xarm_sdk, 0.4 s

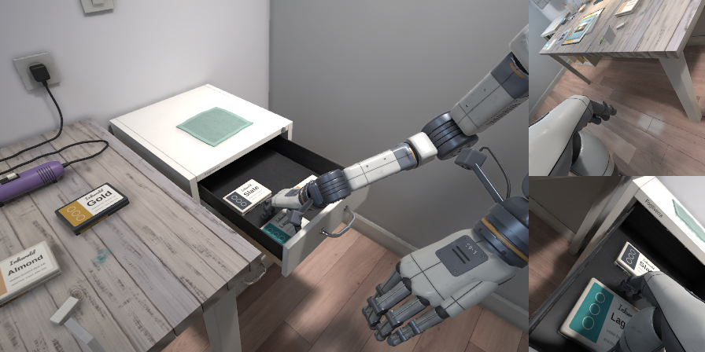R 391 -374 21, 1 -3 -100, 58 -82 3, 96, tips 15 -12 123, 21 106 124, 4 106 125, -13 107 122, -28 105 102. L 324 -19 236, 0 0 -100, -100 0 0, 96, tips 15 12 123, 21 -106 124, 4 -106 125, -13 -107 122, -28 -104 102. Camera 569 146 640, -18 -75 -63, -97 24 0
right.set_servo_cartesian([391.3, -374.3, 20.6, 178.2, 0.4, 35.1])
right.set_gripper_position(850)
right.move_thumb(15.1, -12.3, 123.0)
right.move_index(21.0, 105.7, 123.9)
right.move_middle(4.0, 106.4, 125.3)
right.move_ring(-12.5, 106.7, 121.6)
right.move_little(-28.1, 104.6, 102.1)
left.set_servo_cartesian([324.2, -18.6, 236.2, 180.0, 0.0, -90.0])
left.set_gripper_position(850)
left.move_thumb(15.1, 12.0, 123.1)
left.move_index(21.1, -105.7, 124.2)
left.move_middle(4.0, -106.2, 125.3)
left.move_ring(-12.5, -106.9, 121.6)
left.move_little(-28.2, -104.4, 102.2)

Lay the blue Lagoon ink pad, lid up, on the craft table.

right.set_servo_cartesian([391.2, -374.3, 16.6, 178.1, 0.4, 35.2])
right.move_thumb(15.1, -7.3, 124.0)
right.move_index(21.0, 95.7, 124.9)
right.move_middle(3.9, 101.4, 125.3)
right.move_ring(-12.5, 101.7, 121.6)
right.move_little(-28.1, 100.6, 104.1)
left.set_servo_cartesian([324.2, -18.9, 236.4, 180.0, 0.0, -90.0])
